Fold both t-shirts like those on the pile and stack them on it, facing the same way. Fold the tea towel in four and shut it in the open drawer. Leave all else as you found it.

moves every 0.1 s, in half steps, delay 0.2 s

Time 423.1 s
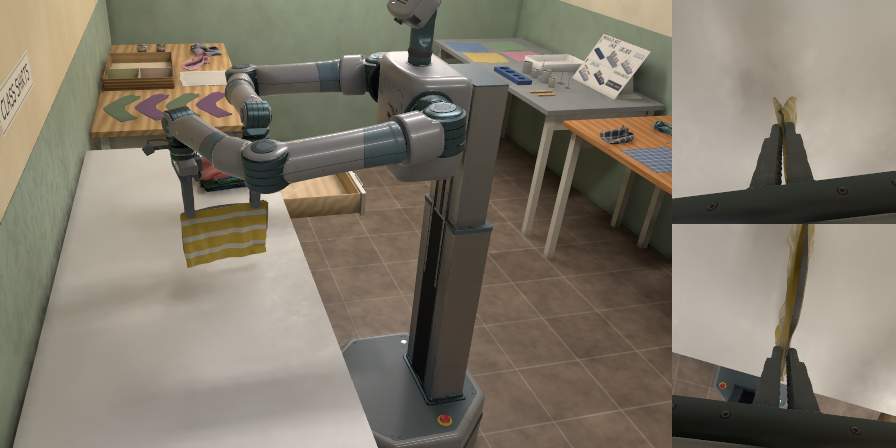C529 R451708648497600499458500591009e435643731 L410708629503600502458500591007e470642570

R517490523500468500500 L545490479500468498500
R517490523500466500500 L549490479500466500500
R517492525502464500500 L551490479500464500500e521500455
R517492525502464500500 L553492481500464500500
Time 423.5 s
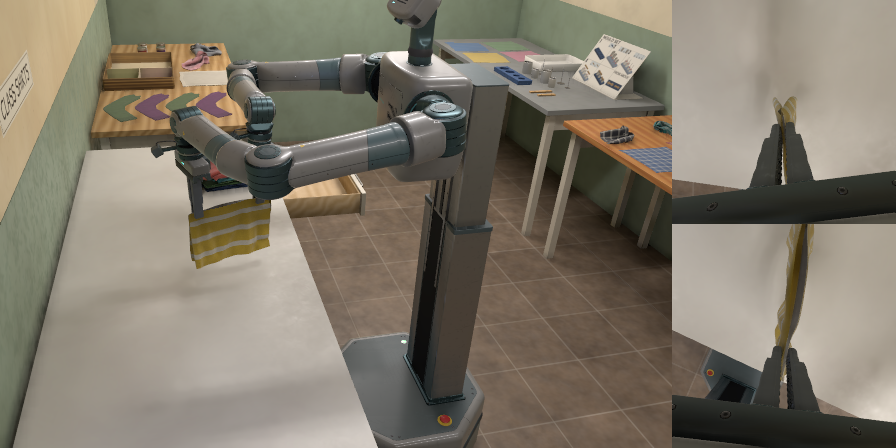C529 R453706651497600498445500584009e436641734 L415706626503600502445500584007e472642563

R517492523502464500500 L555492483500464498500
R515494523500464500500 L557494483500464498500
R513494521500464498500 L557494483500464498500
R513496519500466498500 L555496485500466500500
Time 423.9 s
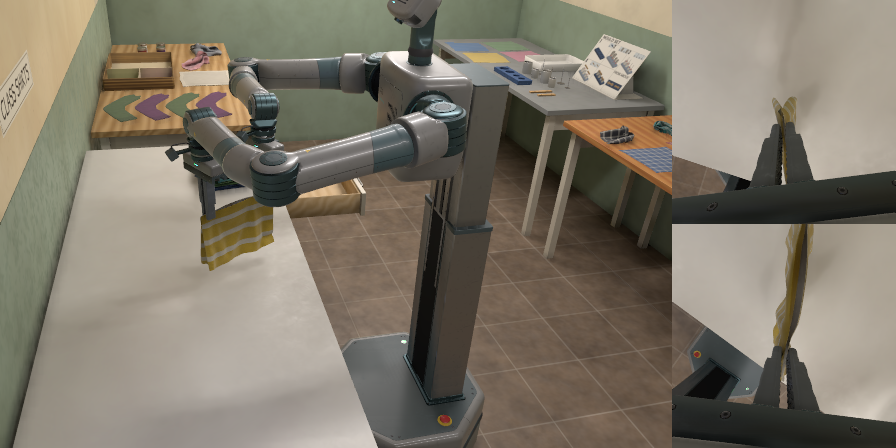C529 R456705655497600498427499569008e436640738 L425705622502600502427500569006e476642555

R511496517500468500500 L553496487500468500500
R511498515500468500500 L553498489500470500500
R509498515500470500500 L551498489500470498500
R509498513500470500500 L551498491500472498500
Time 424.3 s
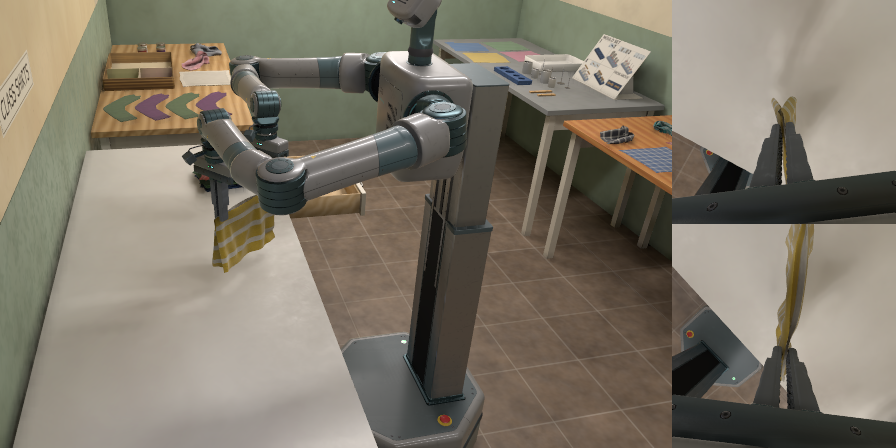C529 R458705659498600497415500553008e437639741 L433705620501600503415499553006e480643549

R509498511500472500500 L551498491500472498500
R509498511500472500500 L550498493500472500500
R510498509500472500500 L550498493500472500500
R508498508500472500500 L550498495500472500500
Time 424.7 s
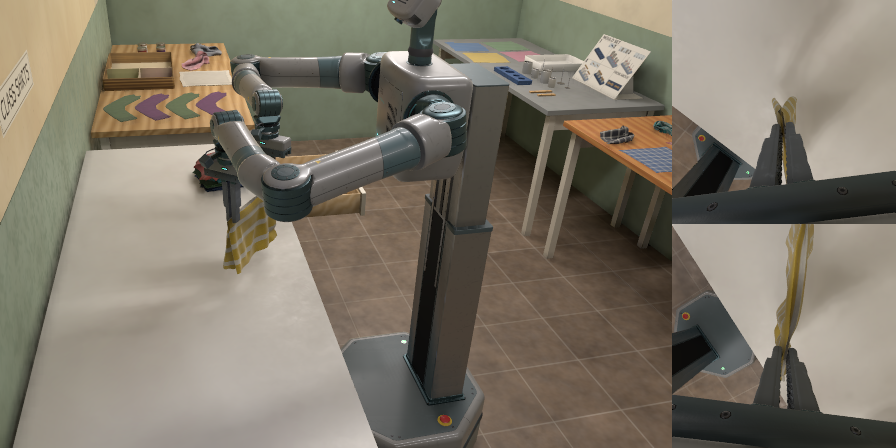C529 R459704661499600497408500538008e437639744 L442705618501600503408500538006e483644544

R508498506500472500500 L550498497500472498500
R508498506500472500500 L550500497500472498500e515500479
R510498507500472500500 L550500497500472498500e515504481
R510498505500474500500 L552498497500474500500e515502481
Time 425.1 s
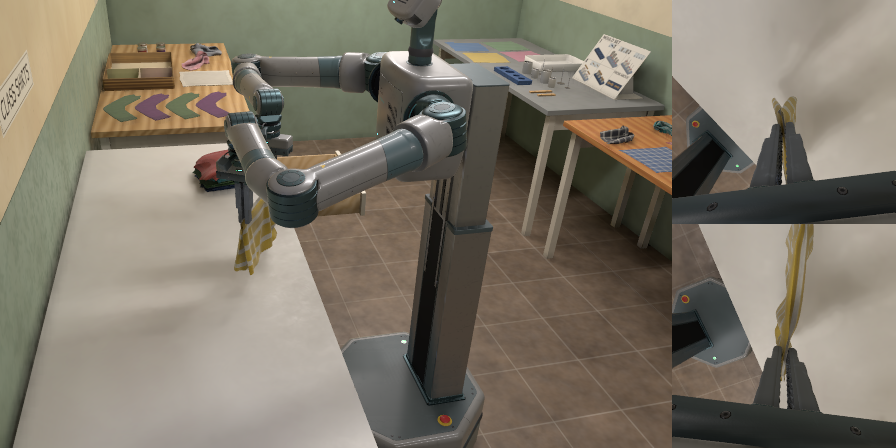C529 R460704662500600497403500523008e437639745 L450704617500600503403500523006e486645540

R510498505500474500500 L552498497500474500500
R508500502500474500500 L552498499500474500500
R508500502500472500500 L550500501500472498500
R508498500500472500500 L550498501500472498500
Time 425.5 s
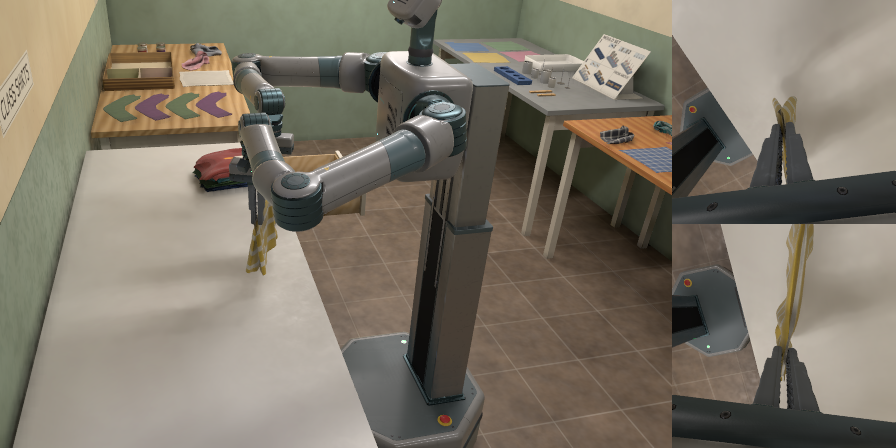C529 R461704663500600497400500507008e438639746 L458705617500600503400499508006e489646537

R510498501500474502500 L550498503500474498500
R510498499500474502500 L552498503500474500500
R510498499500474500500 L552498503500474500500
R510498499500474500500 L552498505500474500500
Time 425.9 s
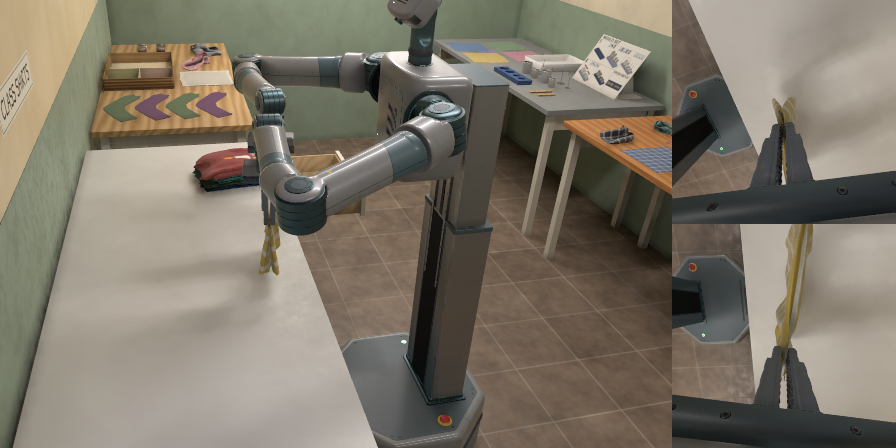C529 R462704663500600497400500492008e437638746 L466705617500600503400500492006e491647535

R510498499500476500500 L548498505500476500500
R508498498500482500500 L534500504
L520500501500492498500
L508500500500496498500
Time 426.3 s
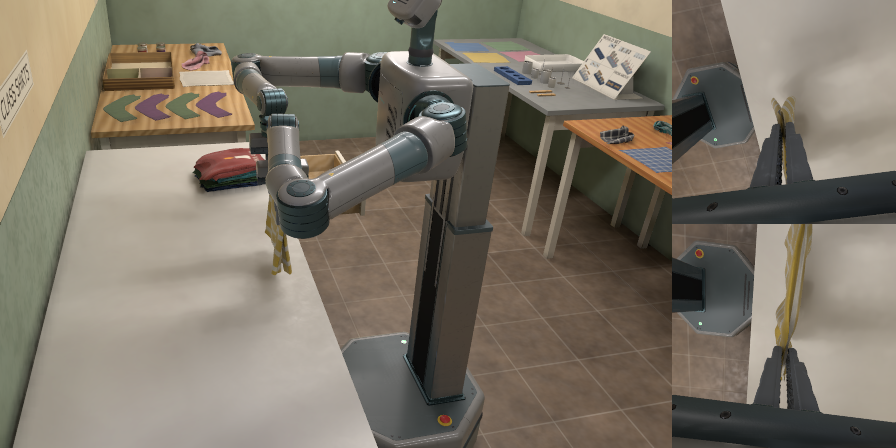C529 R463704662501600497403500478008e437638745 L474705618498600503403499478006e492648534

L504498500
hold
hold
hold
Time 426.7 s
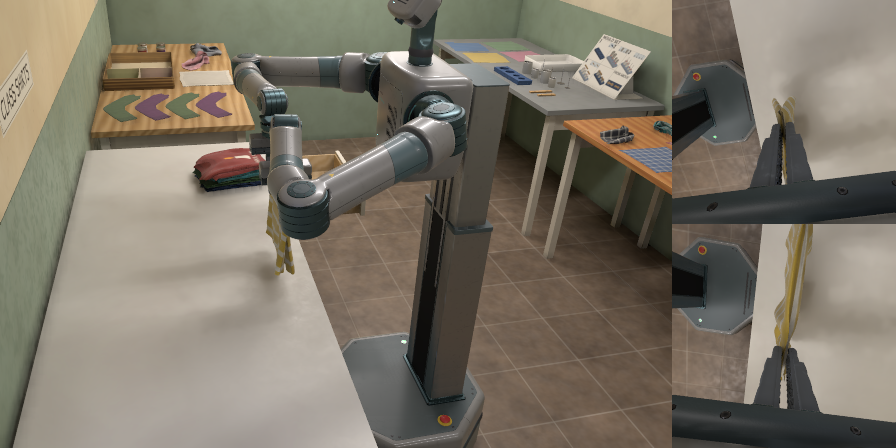C529 R464704662501600497403500475008e437638745 L475705618499600504403500475006e492648533

hold
hold
hold
hold
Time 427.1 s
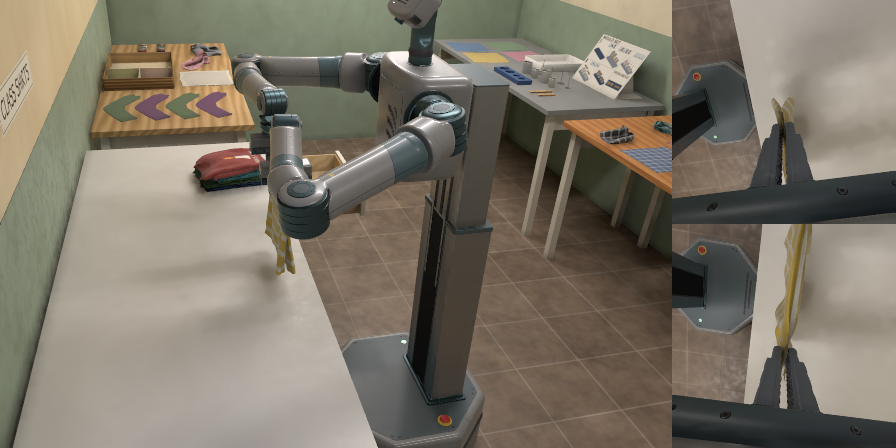C529 R464704662501600497403500475008e437638745 L475705618499600504403500475006e492648533

hold
hold
hold
hold
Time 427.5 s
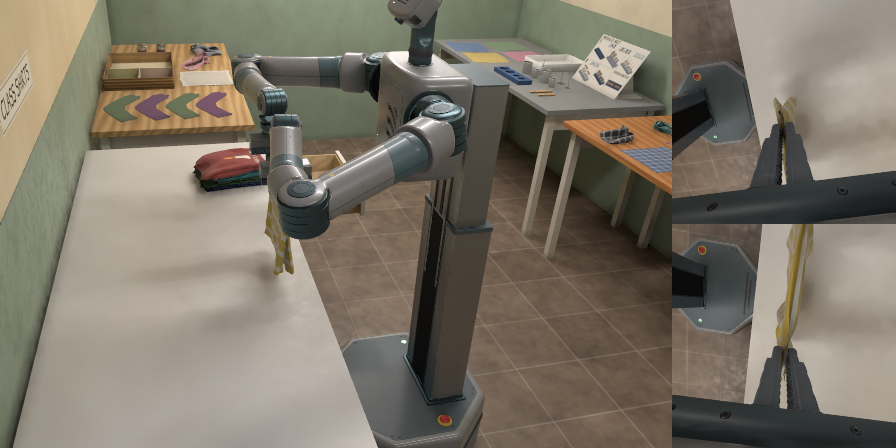C529 R464704662501600497403500475008e437638745 L475705618499600504403500475006e492648534

hold
hold
hold
hold
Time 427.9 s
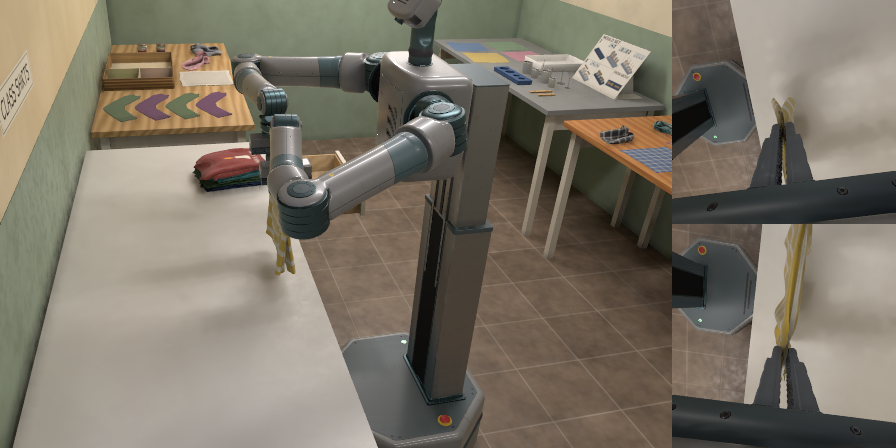C529 R464704662501600497403500475008e437638745 L475705618499600504403500475006e492648534

hold
hold
hold
B499498500
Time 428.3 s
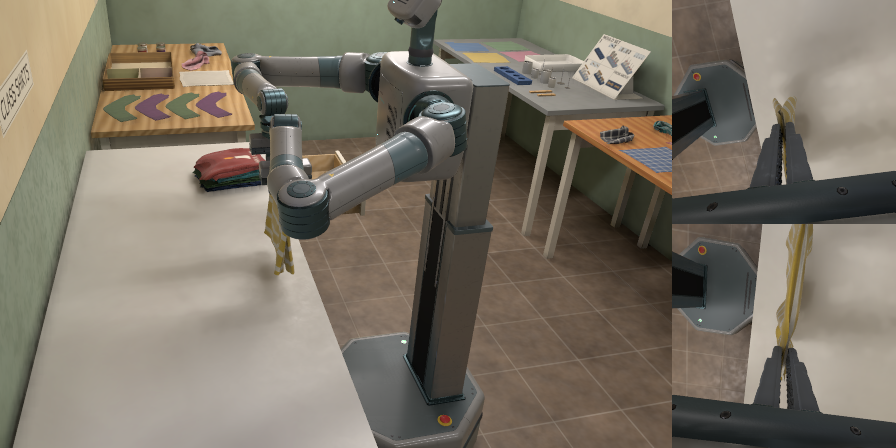C529 R464704662501600497403500475008e437638745 L475705618499600504403500475006e492648534

B496494500
B492489500
B489484500
B486479500
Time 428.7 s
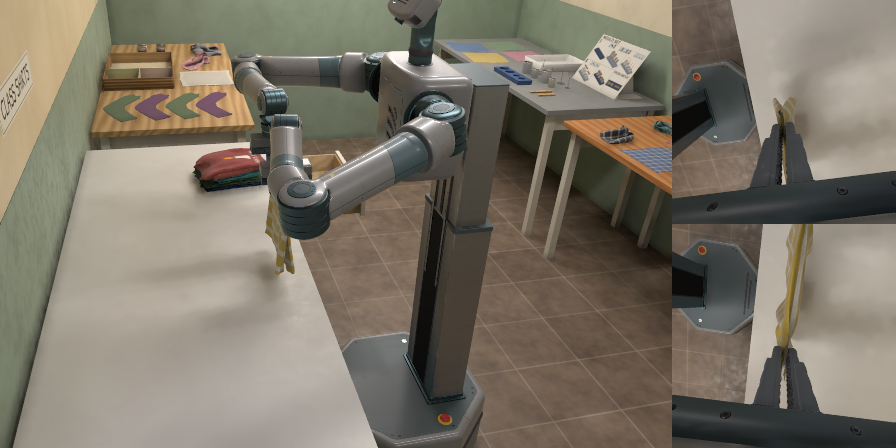C529 R464705663501600497403501475008e438638746 L475705619499600504403500475006e493648535

B484474500
B481470499
B478466499
B475462500
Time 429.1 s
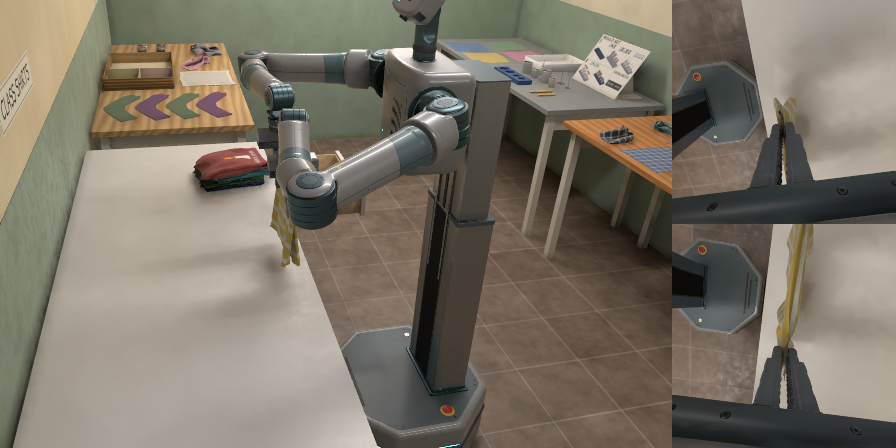C529 R468704675501600497403500475008e441638756 L480705630499600504403500475006e496648544

B473458500
B470455500
B468452499
B466449499
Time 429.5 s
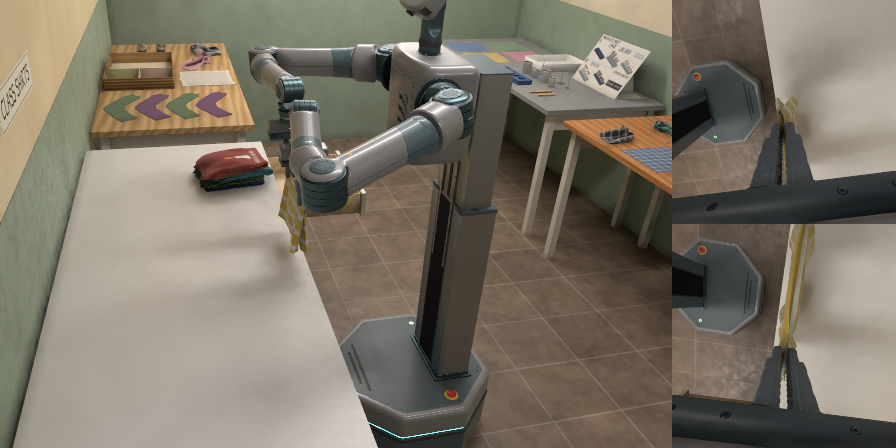C529 R475704694501600497403500475008e447638774 L486705650499600504403500475006e502648563

B465446499
B464443500
B462442500
B461441499
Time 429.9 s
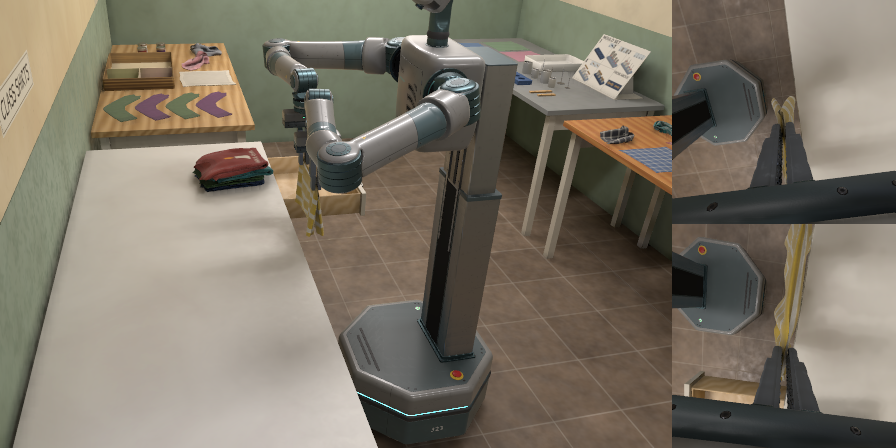C529 R483704720501600497403500475008e456638799 L495705676499600504403500475006e510648588

B460439499
B460438500
B460438500
B460438499
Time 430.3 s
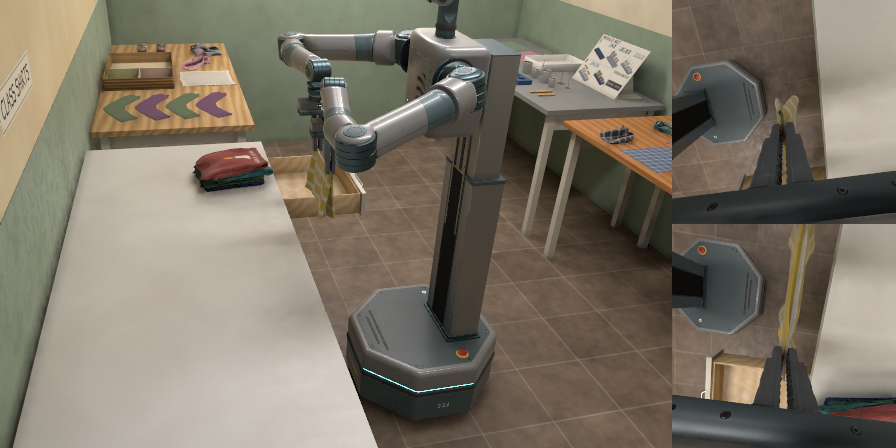C529 R494704750501600497403500475008e466638829 L505705706499600504403500475006e520648617

B459439499
B460440499
B461441499
B462442499
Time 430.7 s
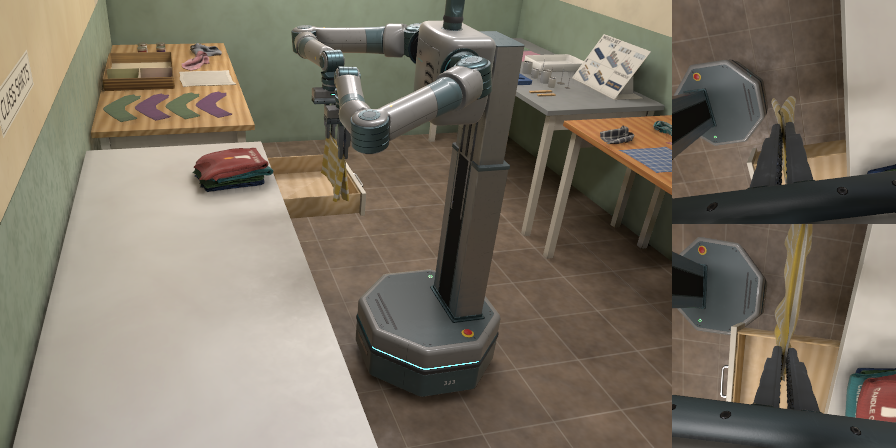C529 R504704781501600497403500476008e477638859 L515705736499600503403500476006e531648648

B463443500
B465446500
B467449500
B469452499
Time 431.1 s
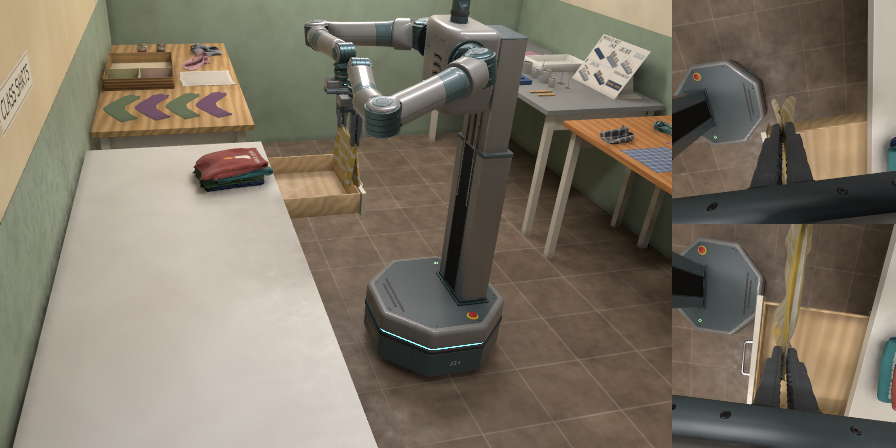C529 R514704809501600497403500476008e487638888 L525705765499600503403500476006e540648677

B470455499
B472458499
B475462500
B478466500
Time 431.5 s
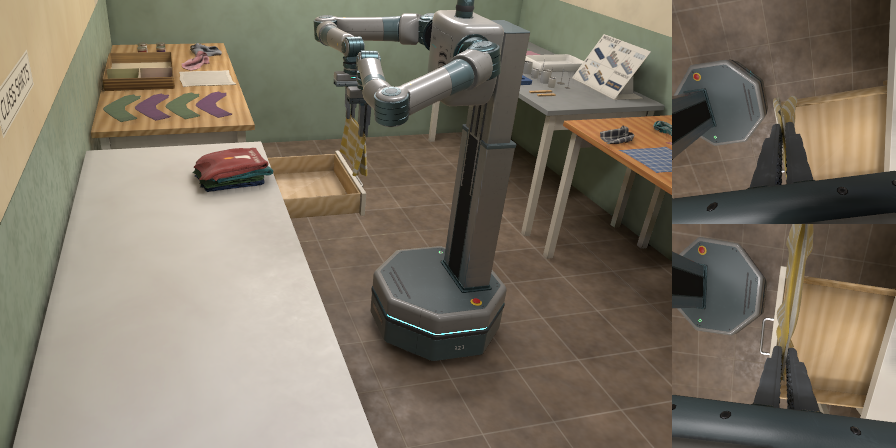C529 R521704830501600497403500476008e496638913 L532705786499600503403500476006e549648701

B481470500
B484475500
B487479500
B489484499
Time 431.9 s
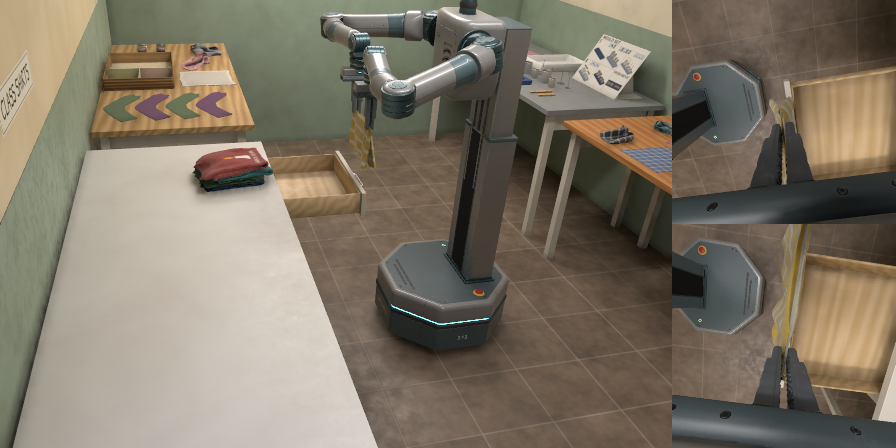C529 R528704849501600497403500476008e502638930 L539705804499600503403500476006e555648718

B492489500
B496494500
hold
hold
